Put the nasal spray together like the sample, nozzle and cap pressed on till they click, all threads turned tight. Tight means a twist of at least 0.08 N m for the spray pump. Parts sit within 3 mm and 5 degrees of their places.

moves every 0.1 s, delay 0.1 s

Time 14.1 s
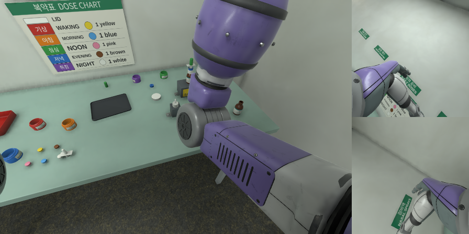C547 R525488368446495584584503554069t515490624i515603624m506544575r490541566e517564300 L433487320536508593590524463096t515510623i523399625m506396625r490460566e413560269 E484547

R516532494495502497500t500515501i500485501e538528500 L519527513489507503500t500486501i501512500m500512500
R519538493494503496500i500489500e547531496 L523532515486509504500t500487500i501511500m500512500
R520543492494503495500t500510500i500490500e554533491 L525535517484509505500t500488500i500511500m500512500
R522547491493504495500t500512500i500488500e561532486 L527538518483510506500t500487500i500511500m500512500
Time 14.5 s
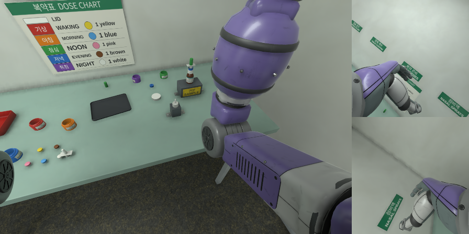C547 R533504365450505587587503550045t515505625i515587626m506544575r490541566e536577299 L443500326546528585583520448064t515493624i524416626m506413625r490460566e415563269 E484547

R522547491493504496500t500507500i500494500e552529481 L527538518484510507500t500487500i500511500m500512500
R521546491493503496500t500512499i500489499m500500498r500500499e536527475 L527538518485510508500t500489500i500505500m500512500
R521546491492503496500t500499500i500498500m500500499r500499500e523527471 L527539519485509508500t500497500i500506500m500505500
R521547492492504496500t500502500i500499500e518526468 L528539519484509509500t500498500m500504500
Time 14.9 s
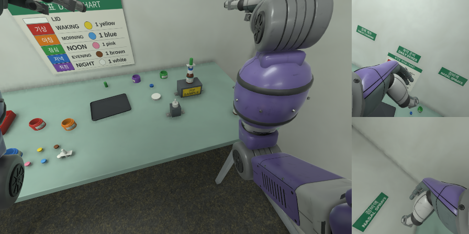C547 R541522362455515588589502546029t515516624i515576625m506544574r490541566e550586292 L453515333552548571574516435040t515481624i524425626m506426625r490460566e417565269 E484547

R522547492492504496500t501514498i501486498m500500499r500500499 L528539519485509510500t500501500i500501500m500501500
R522547492492504496500t500501500i499500500m500500501r500501500 L528539519486509510500t501489498i499505499m500507498r500499499
R521546492493504496500t499498500i499504500 L528539519486509510500t500498500i500501500m501501500r500499500
R521547492493504496500r500500501e516517461 L529539519487508511500t500493499i500505499m500504499e503490507
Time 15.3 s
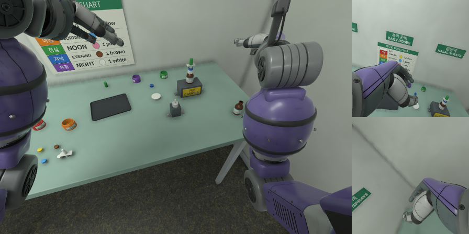C547 R550542358461527588592502540022t516521624i515572625m507544574r490540566e557596277 L465533340552568551563510423030t516476624i523430625m506431624r490460565e421566271 E484547

R522547492492504496500t500498500 L530540520487508512500t499503501i500498500m500498501r500500501e501486508
R522547491492503496500 L529541520488508513500i500498500e502482510
R521546491492503497500 L530540519488509513500e506480512
R521547492492504497500 L531541519489509514500e507474514
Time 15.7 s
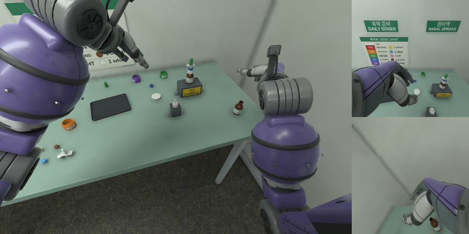C547 R560565354468540586594501535028t515517624i515577625m506544574r490540566e565604257 L479553348541587528550504414033t515477625i524429625m506429625r490460566e424559276 E484547

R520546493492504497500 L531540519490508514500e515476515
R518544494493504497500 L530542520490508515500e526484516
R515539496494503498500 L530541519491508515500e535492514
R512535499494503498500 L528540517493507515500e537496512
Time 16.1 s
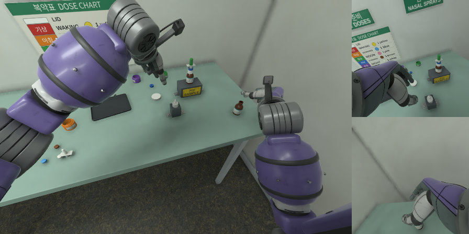C547 R568584351474550583595500530028t515517624i515577625m506544574r490540566e567606244 L491571356523597510539500408033t515478625i524429625m506429625r490460566e434552282 E484547

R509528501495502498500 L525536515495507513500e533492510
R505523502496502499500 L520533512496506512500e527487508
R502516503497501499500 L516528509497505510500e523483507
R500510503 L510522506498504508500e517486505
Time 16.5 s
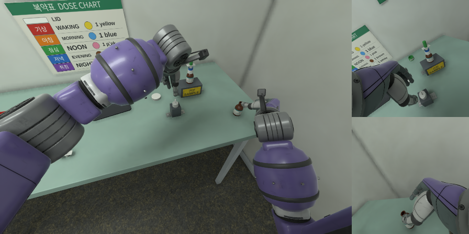C547 R571594352477555580596500527028t515517624i515577625m506544574r490540566e567606242 L499585361506600502530500405033t515478625i524429625m506429625r490460566e447547286 E484547

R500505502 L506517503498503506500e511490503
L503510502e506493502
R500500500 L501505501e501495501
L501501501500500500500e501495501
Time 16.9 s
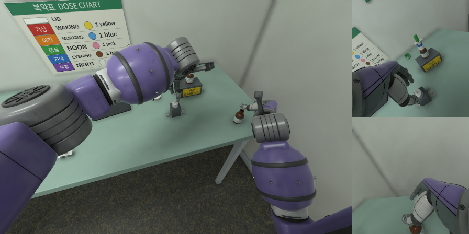C547 R571595352477556580596500527028t515517624i515577625m506544574r490540566e567606242 L500590362500600500528500404033t515478625i524429625m506429625r490460566e450543287 E484547

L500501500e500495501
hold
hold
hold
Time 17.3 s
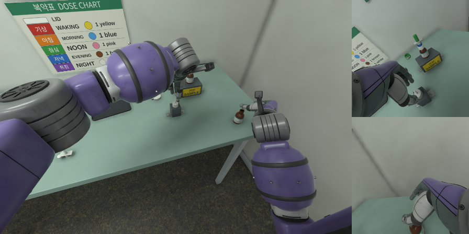C547 R571595352477556580596500527028t515517624i515577625m506544574r490540566e567606242 L500590362500600500528500404033t515478625i524429625m506429625r490460566e450542287 E484547

R501499495500498500500 L499500501
R501497490500494500500 L498500503
R502494483499491500500
R501493480499489500500
R500495479499488499500
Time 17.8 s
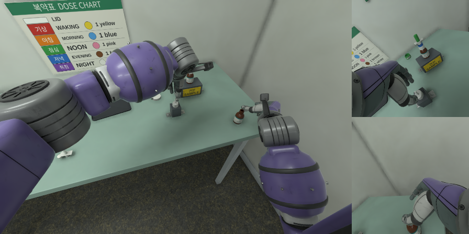C547 R571594349472556578594500534028t515517624i515577625m506544574r490540566e571605237 L500590362500600500528500404033t515478625i524429625m506429625r490460566e450542287 E484547

R499499483500489499500
R499503490500491500500
R498506497499493500500
R499506501499496500500
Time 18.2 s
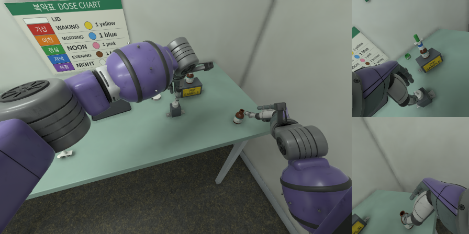C547 R570594341459557572587500549028t515517624i515577625m506544574r490540566e581600228 L500590362500600500528500404033t515478625i524429625m506429625r490460566e450542287 E484547

R499504501500498500500
hold
R500501500
hold
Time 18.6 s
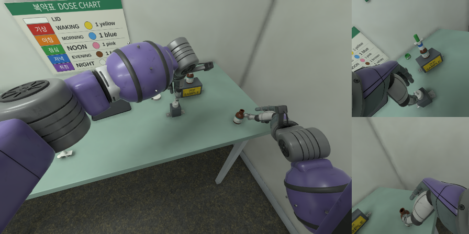C547 R570595341458557570586500552028t515517624i515577625m506544574r490540566e581600227 L500590362500600500528500404033t515478625i524429625m506429625r490460566e450542287 E484547

hold
hold
R497507504 L499509501
R495514508 L499517501
R493521511 L499522500
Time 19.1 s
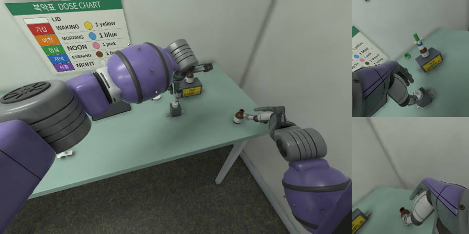C547 R569598343458557570586500552028t515517624i515577625m506544574r490540566e580601228 L499594363500600500528500404033t515478625i524429625m506429625r490460566e450544287 E484547

R492522511e492504504 L500520500501500500500
R493521510e493503504 L500517500
R495518509e493503504 L500513500
R496514507e493503504 L500507500
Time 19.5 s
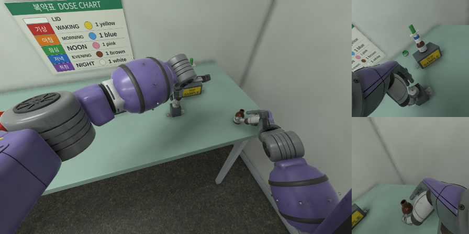C547 R566606347458557570586500552028t515517624i515577625m506544574r490540566e577602229 L499600363500600501528500404033t515478625i524429625m506429625r490460566e451547286 E484547

R496511506e494503503
Re496501502
L500500500
hold
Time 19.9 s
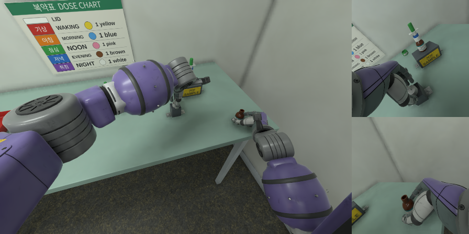C547 R565609349458557570586500552028t515517624i515577625m506544574r490540566e575603230 L499602363500600501528501404033t515478625i524429625m506429625r490460566e451548286 E484547

hold
R500501500t500503500i500497500 Lt500496500i500502500m500503500
Rt500505500i500495500 L500501500t500494500i500504500m500505500
R500501500t500505500 Lt500494500i500504500m500505500
Rt500504500i500495500 Lt500495500i500504500m500505500
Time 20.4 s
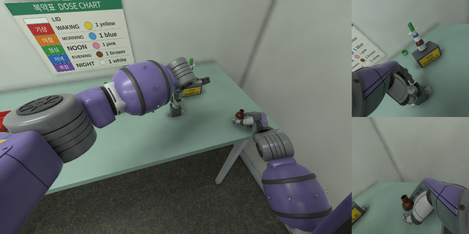C547 R565610349458557570586500552023t515521624i515574625m506544574r490540566e574603230 L499602363500600501528501404026t515473625i524431625m506433625r490460566e451548286 E484547

Rt500504500i500495500 Lt500495500i500504500m500505500
Rt500504500i500495500 Lt500500499i500504500m500505500
Rt500501500i501500500 Li500504500m500501499
Rt500505499i501494499m500500499r500500499 Li500505500m500500499
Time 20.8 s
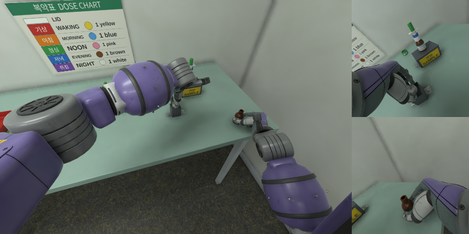C547 R565610349458557570586500552019t515524625i515570626m507544574r490540566e574603230 L499602363500600501528501404020t515473624i524437625m506437626r490460566e451548286 E484547

R500499500t501512497i502488497m500500497r500500497 Li500505500
R500493500500499500500t501516496i502483496 L500496500t501496500i500501500m500502500
R497485500500498500500m500500497r500500497 L500491500t501490498i499502499m500504499r500500498
R488480498500497500500t502516496i502483495m500500497r500500497 L500486500t502485496i499505498m500507498r500500497
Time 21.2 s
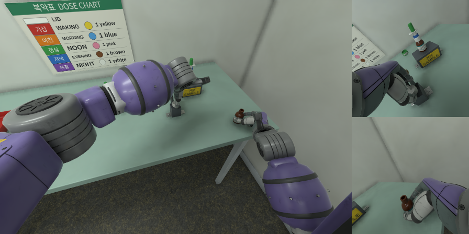C547 R565608349457557570585500552016t515525624i516569625m507544572r490540564e575603230 L499601363500600501528501404019t515473624i524438626m506438625r490460566e451548286 E484547

R477479496500495500500m500500497r500500497 L500484500t501488497m500505498r500500497
R463483494500493500500m500500497r500500497 L500480500i499507498m500506498r500500497
R454488493500491500500t502517496i502484496m500500497r500500497e490504506 L500478500r500500497
R450494492500491500500e487505504 L500477500r500500497
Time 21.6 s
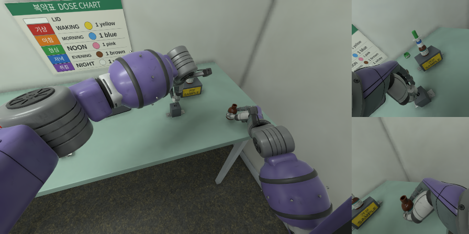C547 R553601347452557566581500559016t515525624i515568625m507544568r490540560e574604233 L499594363500600501528501404017t515471624i524438626m506438625r490459562e450545287 E484547

R448496492500491500500m500500497r500501498e483506504 L499475500500498500500r500500497e499482503
R447498492500491501500e481506504 L497472498500496500500e498475503
R447500491500491501500e486504506 L493468496500493500500r500499497e496473502
R448500491500491500500m500501498r500501499e493502509 L486469492500492500500
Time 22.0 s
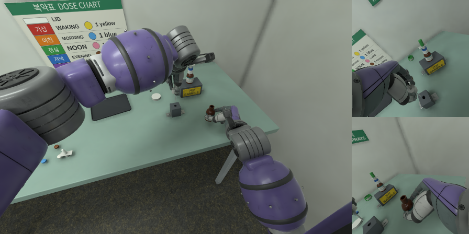C547 R531599343443557559572500569016t515525624i515568625m507544564r490541557e567606235 L499582362500600501532501405017t515471624i524438625m506439625r490459559e449537288 E484547

R448500492500491500500e493502512 L481473489499492500500
R447500492500491500500e495501517 L476479487499492500500t501487497r500499499
R446500491500490500500r499501499e490502516 L472484485500492500500t501486496i499507497m500507497
R448500492500490500500e489501518 L470489484500492500500t501484495i498508497r499499499
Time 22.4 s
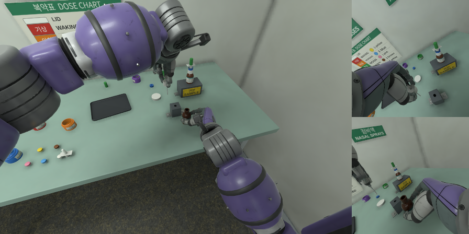C547 R505599339435557551562500579016t515525624i515568625m507545563r490543556e562607241 L488571356500600501544501410017t515471624i524439625m506439625r490458556e439530287 E484547

R448500492500491501500e490500522 L470492484500492500500t501483495m499508497
R447500492500491500500e492498527 L469496483499492501500
R447500491500491500500e486497525 L469499483499492501500t501485496i499508498m499507497
R448499492500491500500e486495528 L469499483500492500500t502484495m500508497
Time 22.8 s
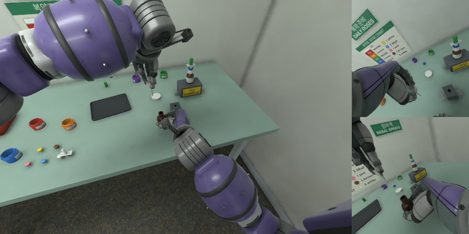C547 R483599335430557542551500586016t515525624i515568625m507545563r489543556e557607251 L475569349500600501554501416017t515471624i523438625m506439625r489457556e428529283 E484547

R447499492500491501500e487493534 L469500482500492500500t501489497i499506498m500505498
R447500492500490500500e486491536 L469500483499492500500
R448501491499490500500e484488536 L469501483499492500500t501487497i499507498m500506498
R450502492500491500500e481488531 L469501483500492500500t501489497i499506498m500505498
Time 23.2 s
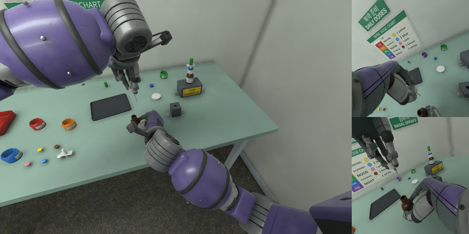C547 R463599331425557534541499591016t515525624i515568625m507545563r489543556e552604262 L464569343500600501563501422017t515471624i523438625m506439625r489457556e420530280 E484547

R452504493500492500500e476491520 L468501482500492500500
R458507493500493500500e475496508 L469502483499493500500e477494484
R463509494500493501500e478497503 L469504483499492500500e477491483
R473514496500494501500e485499501 L472506484500492500500e480497484
